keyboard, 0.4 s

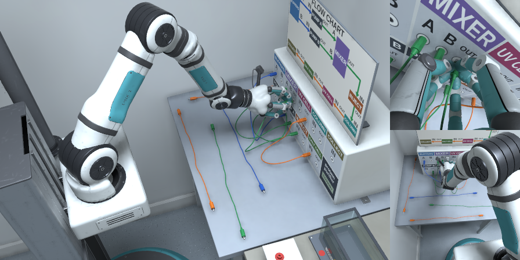R 208 1004 1064, 89 40 22, 11 28 -95, 8, tips 0 -13 144, 12 -4 144, 7 9 143, -6 10 143, -11 -5 144. Camera 1170, -7 72 69, 99 10 0

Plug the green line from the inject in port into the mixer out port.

> d2 f1 w1 i3 l10 x8
